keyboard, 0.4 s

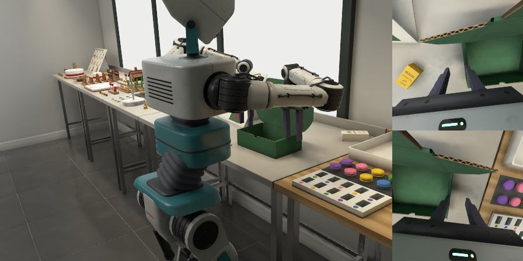R 363 492 1407, 4 100 -3, 56 -5 -83, 49. L 202 493 1645, 0 100 2, 56 2 -83, 50. Base. Camera 582, -2 30 95, 100 6 0

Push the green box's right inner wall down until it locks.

R> d1 r30 s2 L> a11 r35 w13 k1 e6 l1 z25
